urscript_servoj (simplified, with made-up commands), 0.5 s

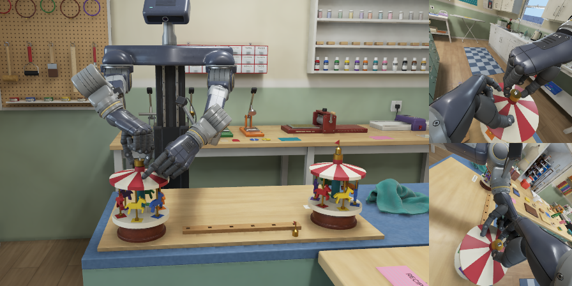R joints -3 83 8 20 29 -89 -68, 687 -76 216, 1 3 -100, 30 95 3, 14, tips 17 26 124, 15 66 126, 7 44 70, -10 40 62, -21 41 56. L joints -15 60 18 45 31 -68 5, 692 -47 186, -13 -74 -66, -98 17 0, 43, tips 20 -7 125, 17 -86 126, 6 -44 70, -10 -41 62, -21 -40 56. Torso joints 633. Base. Camera 1675 20 470, -97 10 -21, 10 99 1
right: servoj([-0.0483, 1.4421, 0.1351, 0.3545, 0.5032, -1.5576, -1.1918])
right: rq_move(218)
right: set_thumb([0.017, 0.026, 0.124])
right: set_index([0.015, 0.066, 0.126])
right: set_middle([0.007, 0.044, 0.070])
right: set_ring([-0.010, 0.040, 0.062])
right: set_little([-0.021, 0.041, 0.056])
left: servoj([-0.2627, 1.0413, 0.3176, 0.7911, 0.5449, -1.1832, 0.0849])
left: rq_move(141)
left: set_thumb([0.020, -0.007, 0.125])
left: set_index([0.017, -0.086, 0.126])
left: set_middle([0.006, -0.044, 0.070])
left: set_ring([-0.010, -0.041, 0.062])
left: set_little([-0.021, -0.040, 0.056])
set_torso([0.633])
set_base([0.000, 0.000, 0.0000])

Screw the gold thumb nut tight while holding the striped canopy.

right: servoj([-0.0468, 1.4497, 0.1352, 0.3380, 0.5032, -1.5512, -1.1954])
right: rq_move(240)
right: set_thumb([-0.001, 0.032, 0.124])
right: set_index([0.033, 0.060, 0.126])
right: set_middle([0.007, 0.044, 0.069])
right: set_ring([-0.010, 0.041, 0.062])
left: servoj([-0.2650, 1.0377, 0.3145, 0.7710, 0.5359, -1.1783, 0.0828])
left: rq_move(150)
left: set_thumb([0.016, -0.009, 0.125])
left: set_index([0.015, -0.084, 0.126])
set_base([0.000, 0.000, 0.0001])
